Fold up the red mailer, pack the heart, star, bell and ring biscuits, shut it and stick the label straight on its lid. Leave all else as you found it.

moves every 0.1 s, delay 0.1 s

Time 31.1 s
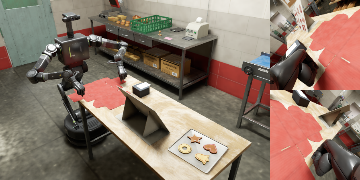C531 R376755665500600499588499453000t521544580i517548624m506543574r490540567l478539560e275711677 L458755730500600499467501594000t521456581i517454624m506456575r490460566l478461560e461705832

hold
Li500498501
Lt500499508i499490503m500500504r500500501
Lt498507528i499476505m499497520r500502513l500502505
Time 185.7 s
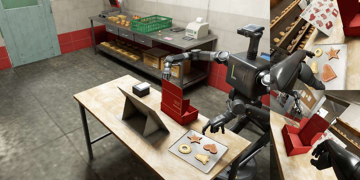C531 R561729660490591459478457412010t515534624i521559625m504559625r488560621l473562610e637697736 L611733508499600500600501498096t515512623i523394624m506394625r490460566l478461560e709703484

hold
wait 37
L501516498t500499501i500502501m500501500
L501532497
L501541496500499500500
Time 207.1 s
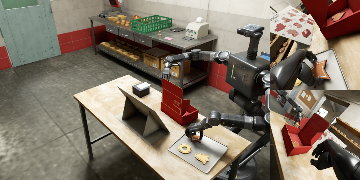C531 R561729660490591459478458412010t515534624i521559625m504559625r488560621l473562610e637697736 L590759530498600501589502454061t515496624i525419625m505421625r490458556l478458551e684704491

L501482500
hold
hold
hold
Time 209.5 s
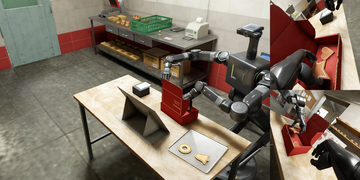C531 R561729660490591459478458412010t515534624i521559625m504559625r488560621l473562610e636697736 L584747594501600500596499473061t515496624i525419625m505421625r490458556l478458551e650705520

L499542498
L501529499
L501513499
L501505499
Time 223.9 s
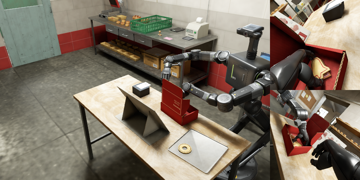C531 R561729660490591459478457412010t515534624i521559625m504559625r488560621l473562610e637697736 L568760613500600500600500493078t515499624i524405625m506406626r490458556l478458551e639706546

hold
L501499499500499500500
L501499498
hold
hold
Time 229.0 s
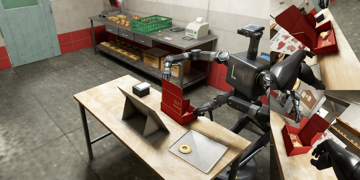C531 R561729660490590459478457412010t515534624i521559625m504559625r488560621l473562610e637697736 L607740551499600501587501450096t515513623i524394624m506394626r490460566l478461560e687694487

L465509455500503500500
L466508455500503500500
L466509455500503501500
L466509455499503501500
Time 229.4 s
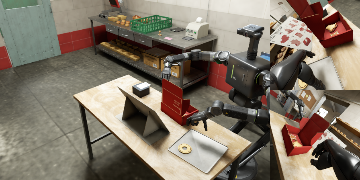C531 R561729660490591459478458412010t515534624i521559625m504559625r488560621l473562610e637697736 L591744531500600501584501446096t515513623i524394624m506394626r490460566l478461560e683695489

L466510456499503501500
L466508456499503501500
L466508456499503501500
L473506464
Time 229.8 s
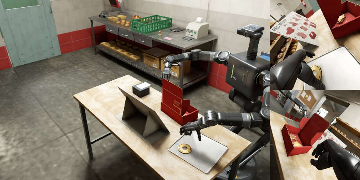C531 R561729660490591459478458412010t515534624i521559625m504559625r488560621l473562610e637697736 L579748515499600501582501443096t515513623i524394624m506394626r490460566l478461560e674697494

L487503481
L498500494
hold
L502499499500500500500
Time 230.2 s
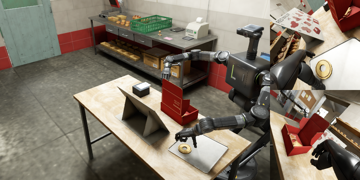C531 R561729660490591459478458412010t515534624i521559625m504559625r488560621l473562610e637697736 L571750506499600501581502441096t515513623i524394624m506394626r490460566l478461560e666698499

hold
hold
hold
hold
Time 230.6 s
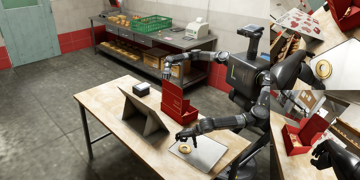C531 R561729660490591459478458412010t515534624i521559625m504559625r488560621l473562610e637697736 L571750506499600501581502441096t515513623i524394624m506394626r490460566l478461560e666698499

L499513503
L497527506e493509509
L497533505e493512510
L499526502e496511508
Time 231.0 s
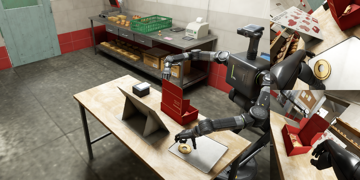C531 R561729660490591459478458412010t515534624i521559625m504559625r488560621l473562610e637697736 L571755507499600501581501441096t515513623i524394624m506394626r490460566l478461560e665700501

L502517500e498509504
L501504499
hold
hold
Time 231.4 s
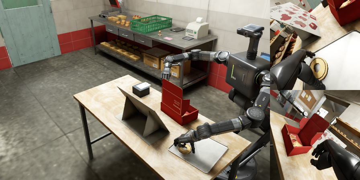C531 R561729660490591459478458412010t515534624i521559625m504559625r488560621l473562610e637697736 L570763507499600501581502441096t515513623i524394624m506394626r490460566l478461560e664703503

hold
L501499500t500489501i500505501m500506499
Lt500484501i500511501m500511499
Lt500485501i500512501m500512500
Lt500493500i500511500m500513500
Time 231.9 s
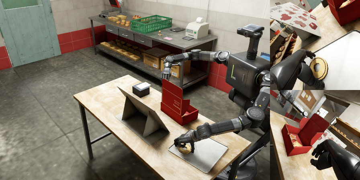C531 R561729660490591459478458412010t515534624i521559625m504559625r488560621l473562610e637697736 L570763508499600501581502441087t515503624i524401626m506400625r490460566l478461560e664703503

Li500501500m500501500
Lt500488501i499501501m500501500r500500499l501499498
Lt500482501i499503501m500503500r500500497
Li499507501m500507500l501500497
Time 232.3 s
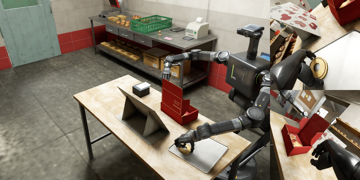C531 R561729660490591459478457412010t515534624i521559625m504559625r488560621l473562610e637697736 L570763507499600501581502441080t515499624i524404625m506404625r490460566l479461559e664703503

Li499510501m500509500r500500497l501500497
Lt501487500r500500497
Lr500500497l500500498
Lt501486500i500507501r500500497l500500498
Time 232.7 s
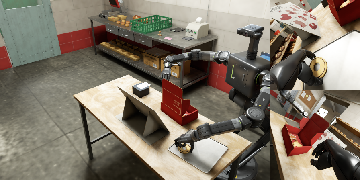C531 R561729660490591459478457412010t515534624i521559625m504559625r488560621l473562610e637697736 L570763507499600501581502441075t515495625i523405626m506406625r490460562l479461556e664703503

hold
Lt501486500i500507501m500507500r500499497l500499498
hold
hold
Lt500487499i500507500r499499499l500499498
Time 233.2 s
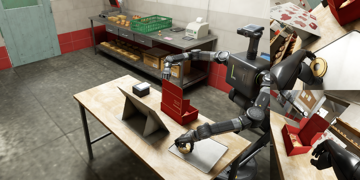C531 R561729660490591459478458412010t515534624i521559625m504559625r488560621l473562610e637697736 L570763507499600501581502441070t515493625i524407626m506408625r491459557l479460553e664703503

hold
L501493500
L501483500m500506499r500499499
L501473499t501487499i500508500m500508499
L501471500
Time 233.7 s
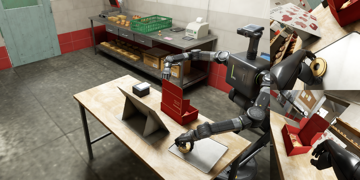C531 R561729660490591459478458412010t515534624i521559625m504559625r488560621l473562610e637697736 L570759507499600501581501441067t515491625i524408626m507409625r490458556l478459551e665701502

L501476500
L501488500
hold
hold
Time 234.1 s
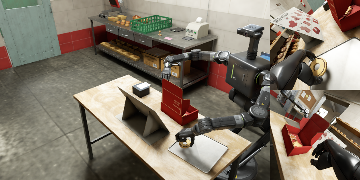C531 R561729660490591459478458412010t515534624i521559625m504559625r488560621l473562610e637697736 L570751508499600501581502441065t515491624i524410626m507410625r490457556l478459551e665699500

hold
L515495515500499500500
L529491530500497500500t501485499i500509500m499508500e532495476
L539489540500497500500e539491473
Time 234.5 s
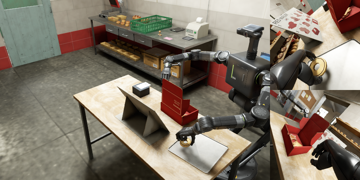C531 R560729660490591459478457412010t515534624i521559625m504559625r488560621l473562610e637697736 L573751512499600501581501442065t515490624i524410625m507411625r490457556l478459551e667699499

L539488541500497500500
L539489542501497500500
L537489541501496500500
L538490541501496499500
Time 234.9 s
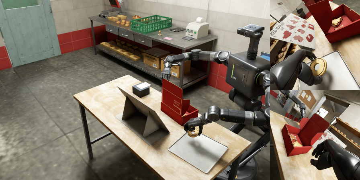C531 R561729660490591459478457412010t515534624i521559625m504559625r488560621l473562610e637697736 L589746528498600500584502446064t515490624i524411625m506412625r490457556l478459551e681695490

L538489541500497499500
L539489542500497499500t501487499i499507500m500506499
L538489542500496500500
L535489543501496500500t501488499i499506500m500505499
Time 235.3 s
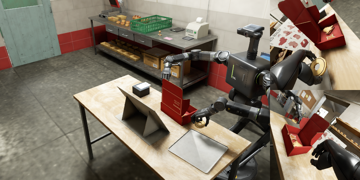C531 R561729660490591459478457412010t515534624i521559625m504559625r488560621l473562610e636697736 L604742545499600500587501450063t515490624i524411625m506412625r490457556l478459551e688693487

L530490545501496499500e490497503
L516492549501496499500t501489499e472501512
L500494552500496499500e457505521
L486496553500496499500m500504500e448508529
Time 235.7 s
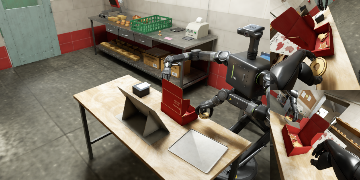C531 R561729660490591459478457412010t515534624i521559625m504559625r488560621l473562610e636697736 L613739564499600500590501456063t515490624i524411625m506412625r490457556l478459551e684693488

L478497551500495499500t501490500i500505501e446506536
L474498549500495500500t501491500e449506540
L472497547500495500500e454504542
L468498541500494500500t501486499i500508500m500506500e460502542
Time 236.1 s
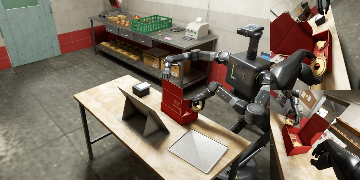C531 R561729660490591459478458412010t515534624i521559625m504559625r488560621l473562610e636697736 L603738585500600500592499462064t515490625i524411626m506412625r490457556l478459551e662696502

L463500532500493501500t501485499e468502539
L463509513500493501500e481504527
L466519494501493501500m500506499
L479534486
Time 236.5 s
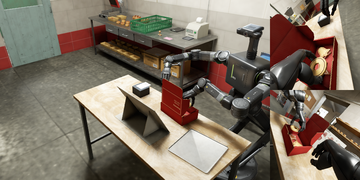C531 R561729660490590459478457412010t515534624i521559625m504559625r488560621l473562610e636697736 L587742595501600500596499472063t515490625i524411626m506412625r490457556l478459551e649698518

L492546490
L500545495
L502532498
L502517499
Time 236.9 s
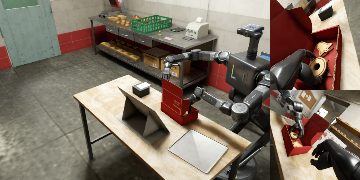C531 R561729660490591459478458412010t515534624i521559625m504559625r488560621l473562610e637697736 L584758592500600500596500473063t516490625i524411626m506412625r490457556l478459551e651707519

Le499500501
hold
hold
hold
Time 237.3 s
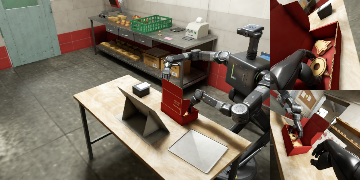C531 R561729660490591459478457412010t515534624i521559625m504559625r488560621l473562610e637697736 L584760593500600500596500473063t516490625i524411626m506412625r490457556l478459551e651707518

R496498495500499500500 Lt500492500i499504500m500503500
R492498491500498500500 Lt500499500i500501500m500501500
R493499492500498500500 Lt500501500i500499500m500499500
Lt500501500i500498500m500498500
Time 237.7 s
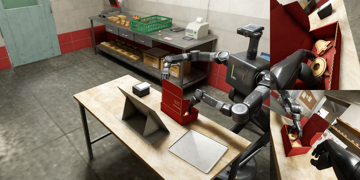C531 R559729658491590458480457412010t515534624i521559625m504559625r488560621l473562610e634699734 L585760592500600500596500473065t515491625i524411626m506412625r490457556l478459551e651707518

Lt500501500i500498500m500498500
L501496500t500502500i500497500m500497500
L501485500t500510500i500492500m500492500r500502502l500501502
L501471500t500516499i500491500m500488500r500502506l500502505
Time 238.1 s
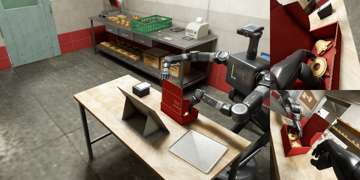C531 R558729658491590458480457412010t515534624i521559625m504559625r488560621l473562610e633700733 L584759592500600500596500473071t515494625i524407626m506408625r490458556l478459551e651707518

L501458500t500515499i499492500m500489500l500501504
L503452502i499494499
L517459509499502500500i500498500r500500502l501500502
L532471513500504501500i500499500r500500502e499485496
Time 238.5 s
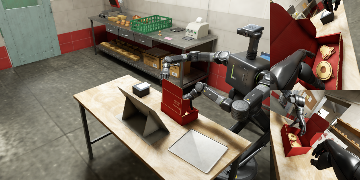C531 R558729658491590458480457412010t515534624i521559625m504559625r488560621l473562610e633700733 L586741594500600500596500472096t515511624i524396625m506396625r490460562l478460556e649699517

L541480501501501503500r500500502l500500502
L542482482502495507500r500500502l500500502
L542484468502490508500r500500502
L537485466502489508500r500500502l500500502
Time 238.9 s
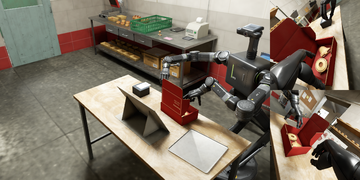C531 R558729658491590458480457412010t515534624i521559625m504559625r488560621l473562610e633699733 L601735592493600501597507475096t515511623i524397625m506396625r490460564l478460558e653697511

L523489477502492506500
L510496490
hold
L500500500
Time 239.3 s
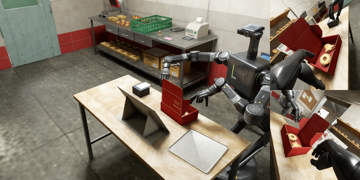C531 R558729658491590458480457412010t515534624i521559625m504559625r488560621l473562610e633700733 L608731584486599503598515484096t515511623i524397625m506396625r490460566l478460559e662697503

hold
hold
Ll501501500
R502497499 L501499499
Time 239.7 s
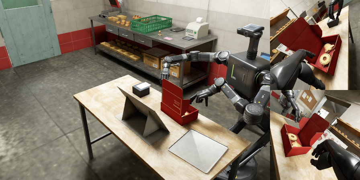C531 R558729658491590458480457412010t515534624i521559625m504559625r488560621l473562610e633700733 L608731584486599502598514484096t515511623i524397625m506396625r490460566l478460559e662697503

R502497499
hold
hold
hold
B499495503
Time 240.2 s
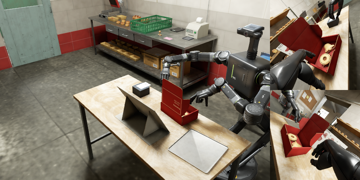C531 R558729658491590458480457412010t515534624i521559625m504559625r488560621l473562610e633699733 L608731584486599502598514484096t515511623i524397625m506396625r490460566l479461560e662697503

B496486508
B493475515
B490464521
B488456526
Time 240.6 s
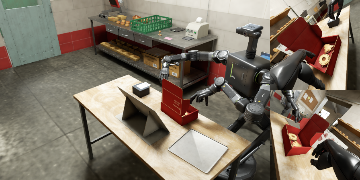C531 R557728660492591459483458411010t515534624i521559625m504559625r488560621l473562610e630699738 L609731588486599502598514487096t515511623i524397625m506396625r490460566l479461560e664697508

B486448530
B486444532
R501499499 B485441534
B485441535
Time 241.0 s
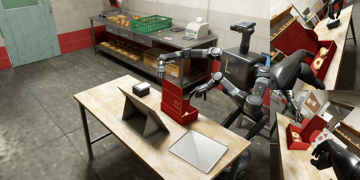C531 R552729671496590458491457410010t515534624i521559625m504559625r488560621l473562610e619699753 L610731604486599501599514496096t515511623i524397625m506396625r490460566l479461560e672697527

B485444534
B486447531
B488452527
B490460523
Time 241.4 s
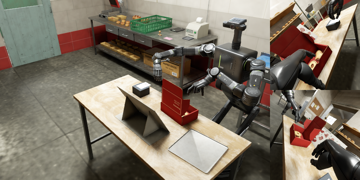C531 R545729682500590457501457410010t515534624i521559625m504559625r488560621l473562610e601699772 L610731621486599499599514506096t515511623i524397625m506396625r490460566l479461560e681697554

B492470518
B494481512
B497492505
hold
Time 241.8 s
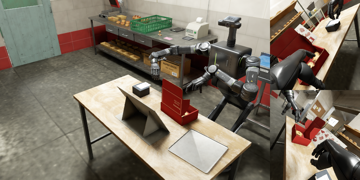C531 R542729685502590457504457410010t515534624i521559625m504559625r488560621l473562610e595699777 L610731627486599498598514510096t515511623i524397625m506396625r490460566l479461560e683697562

hold
hold
hold
hold
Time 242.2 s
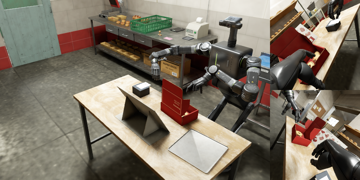C531 R543729684502591458504458410010t515534624i521559625m504559625r488560621l473562610e595699777 L610731626486599499598514510096t515511623i524397625m506396625r490460566l479461560e683697562

hold
hold
hold
hold
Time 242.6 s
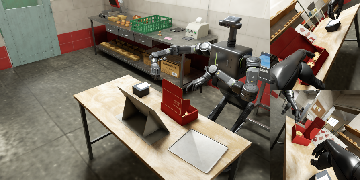C531 R543729685502590457504457410010t515534624i521559625m504559625r488560621l473562610e595699777 L610731627486599499598514510096t515511623i524397625m506396625r490460566l479461560e683697562

hold
R511488483501504501500t500495500i500505500m500505500r500505500l500505500
R522477466503508502500t500490500i500510500m500510500r500510500l500510500
R529470456503510503500l500507500
